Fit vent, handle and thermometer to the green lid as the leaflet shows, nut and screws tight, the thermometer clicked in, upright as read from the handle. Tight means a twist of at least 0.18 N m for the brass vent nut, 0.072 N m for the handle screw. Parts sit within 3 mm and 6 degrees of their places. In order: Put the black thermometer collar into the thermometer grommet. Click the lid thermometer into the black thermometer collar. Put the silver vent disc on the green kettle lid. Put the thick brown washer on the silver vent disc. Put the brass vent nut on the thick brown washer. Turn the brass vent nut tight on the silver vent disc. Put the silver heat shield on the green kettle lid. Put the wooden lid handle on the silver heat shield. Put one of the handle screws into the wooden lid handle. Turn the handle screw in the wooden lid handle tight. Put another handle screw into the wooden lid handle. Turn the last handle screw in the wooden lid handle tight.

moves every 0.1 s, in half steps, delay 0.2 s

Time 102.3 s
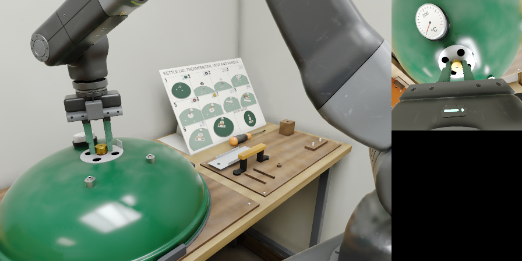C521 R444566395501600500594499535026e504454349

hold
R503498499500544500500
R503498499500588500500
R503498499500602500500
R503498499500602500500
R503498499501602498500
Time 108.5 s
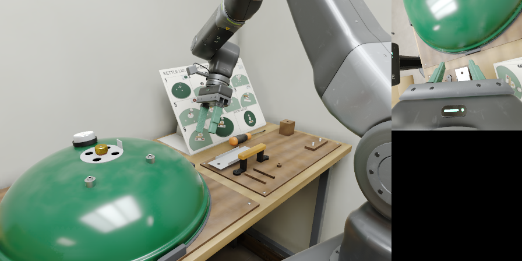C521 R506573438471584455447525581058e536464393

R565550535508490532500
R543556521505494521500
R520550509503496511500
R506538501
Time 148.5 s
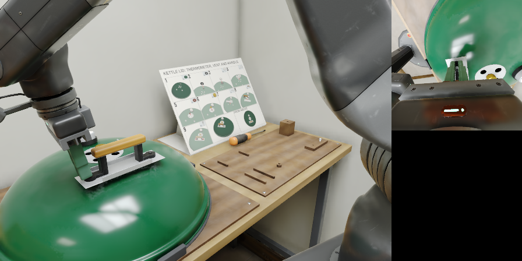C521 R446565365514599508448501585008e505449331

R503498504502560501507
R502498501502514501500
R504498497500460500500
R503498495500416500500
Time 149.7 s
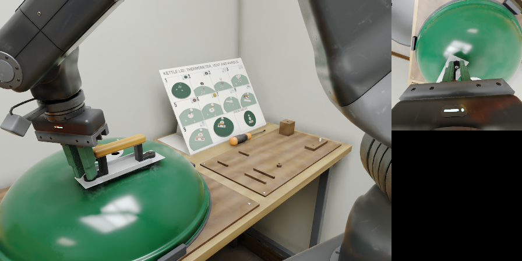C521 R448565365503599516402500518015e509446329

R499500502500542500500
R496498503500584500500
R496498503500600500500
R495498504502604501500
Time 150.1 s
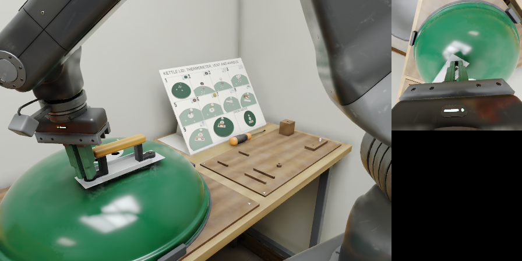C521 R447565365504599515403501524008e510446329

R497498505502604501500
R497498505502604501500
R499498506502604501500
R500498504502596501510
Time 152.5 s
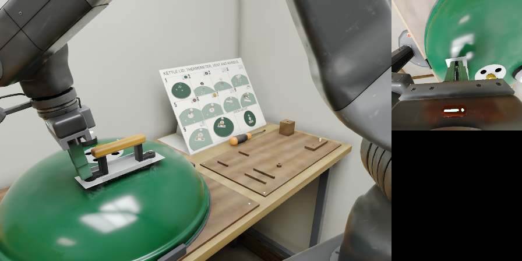C521 R446565365514599508448501585008e505449331

R501500503502558501506
R502500501502512501500
R502500496502460501500
R503498495500418500500
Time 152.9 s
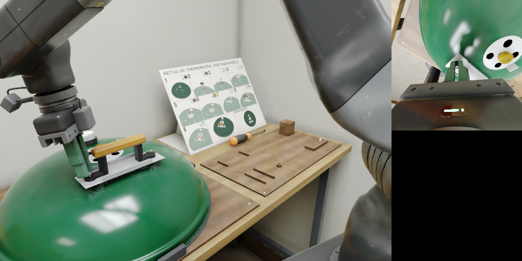C521 R446565366516599500501500600011e503451334

R506496494500400500500
R506498494499396502500
R507498495499396502500
R508498498500398500500
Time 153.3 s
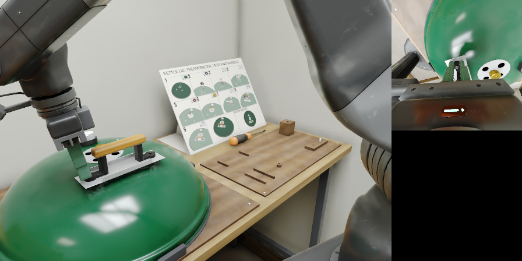C521 R446565365513599509443500582014e504449332

R508498498500398500500
R505498498500404500486
R505498498500442500500
R503500499500488500500
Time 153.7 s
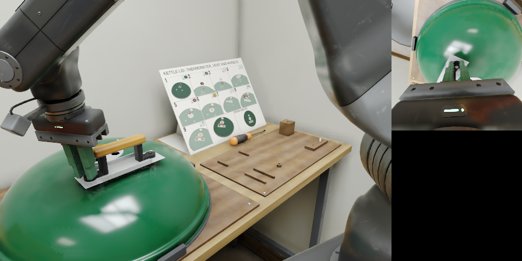C521 R448565365503599515402500518014e509446329

R499500502500540500500
R496500503500584500500
R496500503500602500500
R495500504500604500500
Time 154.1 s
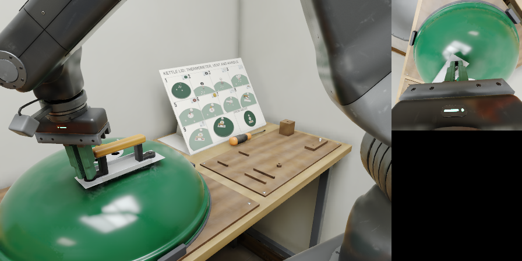C521 R447565365504599515403500523008e510446329

R497500505502604501500
R497500505502604501500
R499500506502604501500
R502500505502596501510
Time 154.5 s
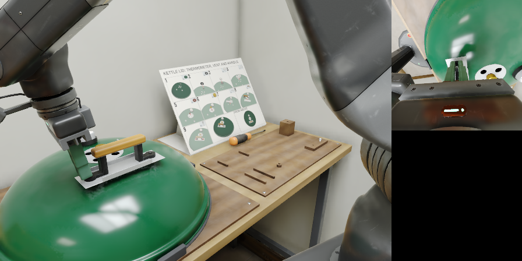C521 R446565365514599508448501586008e505449331

R501500503502558501506
hold
hold
hold
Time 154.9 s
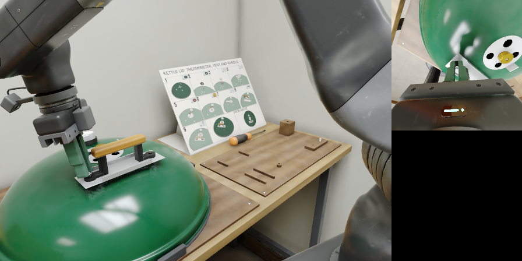C521 R446565366516599499502500600008e503451334

hold
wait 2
R504498497500458500500
R505498496500414500500
R506498494499398502500
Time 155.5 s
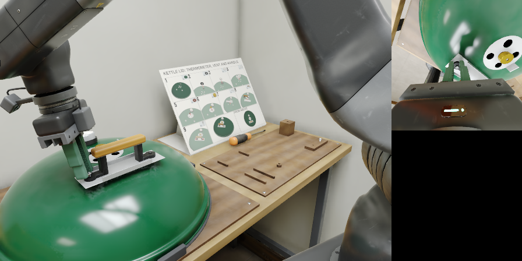C521 R446565366516599500501500600014e503451334

R506498494499398502500
R505498496500398500500
R506498497500398500500
R508498498500398500500
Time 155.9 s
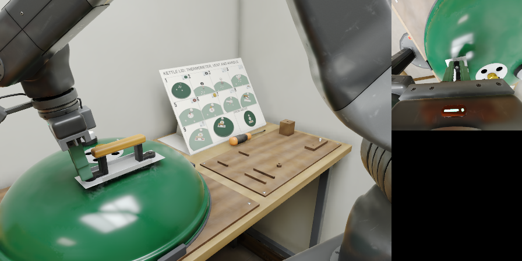C521 R447565365512599510435500576014e505449331

R508498498500404500486
R505498498500440500500
R503500499500488500500
R499498502500542500500
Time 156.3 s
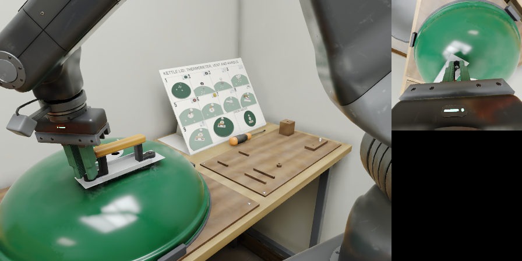C521 R448565365501599516400500510014e510445329

R496500503500584500500
R496500503500600500500
R495498504500604500500
R497500505502604501500
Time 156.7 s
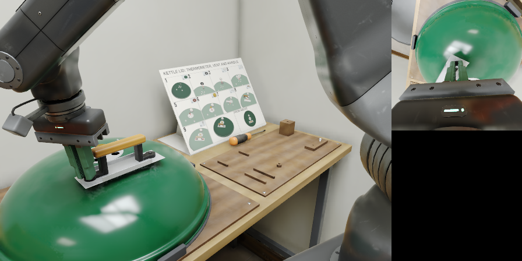C521 R447565365506599515406500533008e508446329

R497500505502604501500
R499498506502604501500
R502498505502596501510
R501498503502558501506
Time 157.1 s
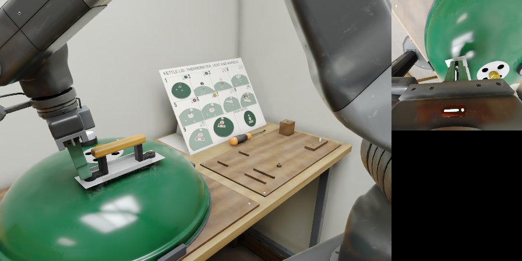C521 R446565365515599506457501590008e504450332

R502498501502512501500
R502498496502458501500
R503498495500416500500
R506498494500400500500
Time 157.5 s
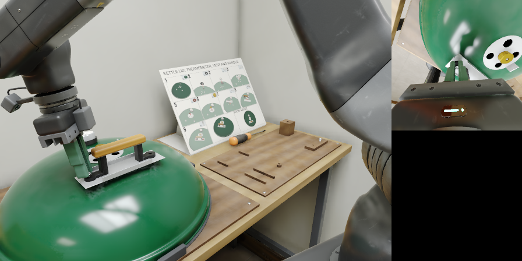C521 R446565366516599500500500600008e503451334

R506500494500398500500
R506500497500398500500
R506498497499398502500
R508498498499398502500
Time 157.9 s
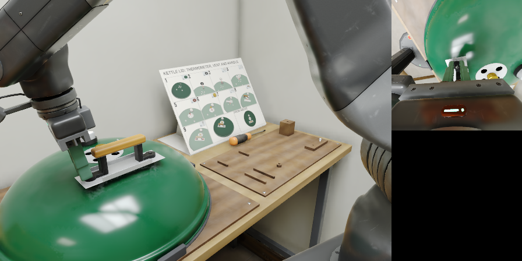C521 R447565365512599510435500576014e505449331

R508498498500404500486
R505498498500440500500
R503498499500488500500
R499498502500542500500
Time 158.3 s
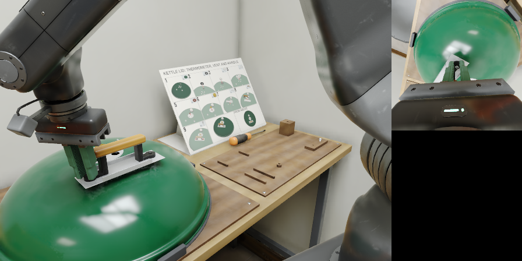C521 R448565365501599516400500510014e510445329

R496500503500584500500
R496500503500600500500
R495500504500604500500
R497500505502604501500
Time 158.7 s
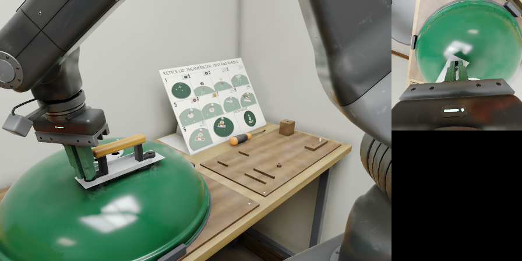C521 R447565365505599515406500533008e508446329

R497500505502604501500
R499500506502604501500
R502500505502594501510
R501500503502558501506
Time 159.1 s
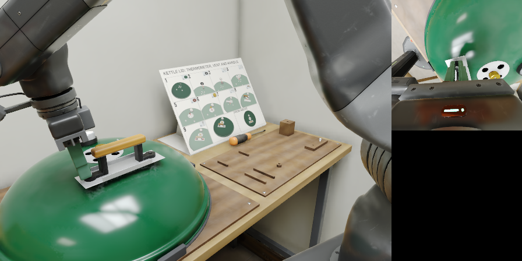C521 R446565365515599506458501591008e504450332

R502500501502512501500
R502500496500458500500
R503500495499416502500
R505498496499400502500
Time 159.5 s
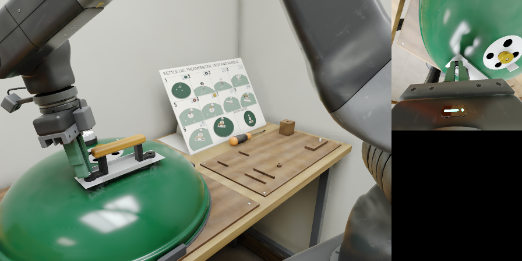C521 R446565366516599500500500600008e503451334

R506496494500398500500
R506498494500398500500
R506498497500398500500
R508498498500398500500
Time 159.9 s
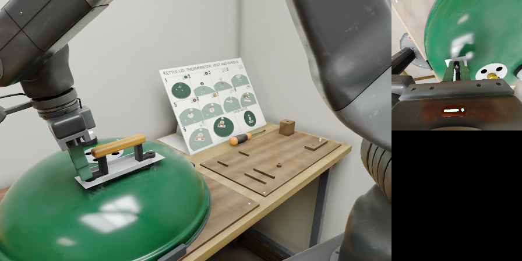C521 R446565365512599510435500576014e505449331

R508500498499404502486
R505498498499440502500
R504498502500488500500
R499498502500542500500
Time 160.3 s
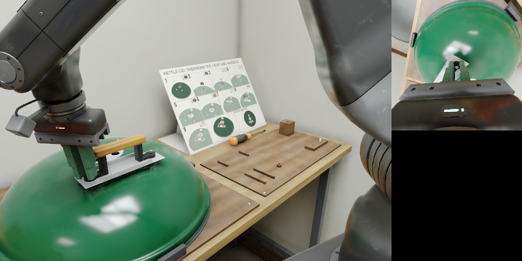C521 R447565364501599515400500510014e510445329

R496500503500584500500
R496500503500600500500
R495500504500604500500
R497500505502606501500
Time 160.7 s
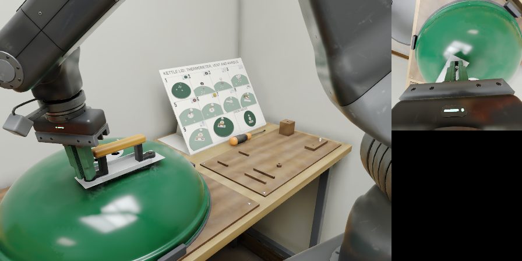C521 R447565365505599514406500533008e508446329

R499500506502604501500
R499500506502604501500
R502500505502596501510
R501498503500560500506
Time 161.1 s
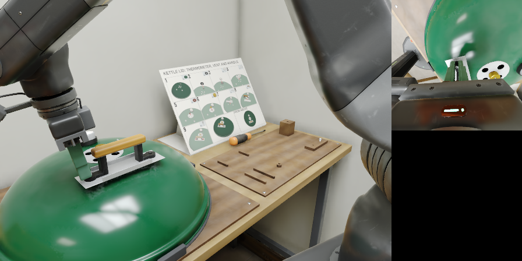C521 R446565365514599506457500590008e504450332

R502498501500514500500
R504500497502458501500
R504498493502416501500
R504498493500400500500
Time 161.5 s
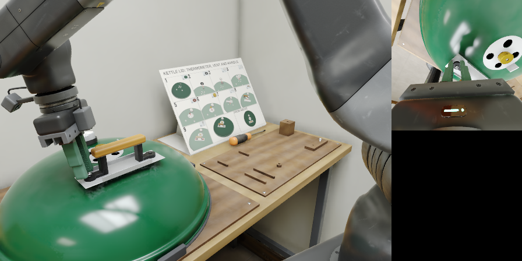C521 R446565366516599499500501600014e503451334

R506498494500398500500
R506498497500398500500
R508498498500398500500
R508500498500398500500
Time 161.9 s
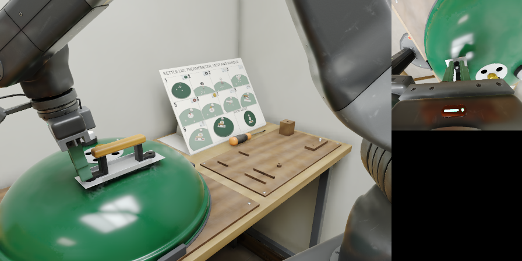C521 R446565365512599510435500576014e505449331

R506498497500404500486
R505498498500440500500
R504498502500488500500
R499498502500542500500
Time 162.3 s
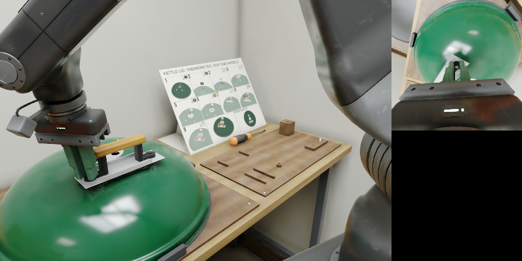C521 R448565364502599516400500510014e510445329

R497500501500584500500
R495500502500600500500
R496500503500602500500
R495500504502602501500
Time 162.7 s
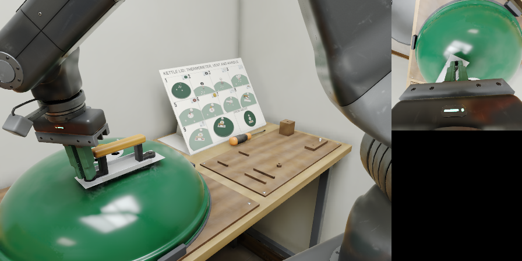C521 R447565365506599515406500533007e508446329

R497500505501604503500
R499500506501604503500
R499500506502596501510
R501500503502558501507
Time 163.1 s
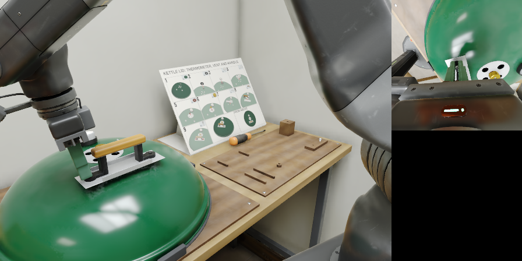C521 R446565366515599506457501590007e504450332

R500500500502520501500
R500500500
hold
hold
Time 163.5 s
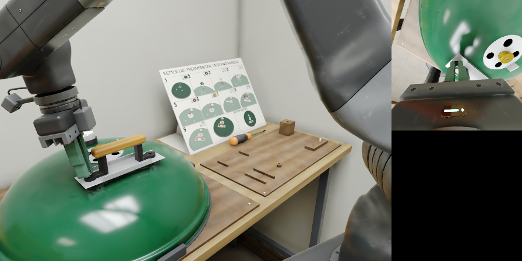C521 R446565366516599500502500600008e503451334

hold
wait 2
R504498497500456500500
R503498495499412502500
R504498493499400502500
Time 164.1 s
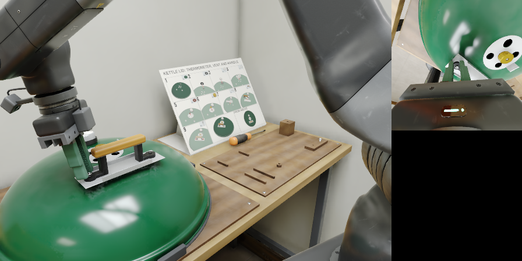C521 R446565366516599500502500600014e503451334

R506498494500398500500
R507498495500398500500
R506498497500398500500
R508498498500398500500
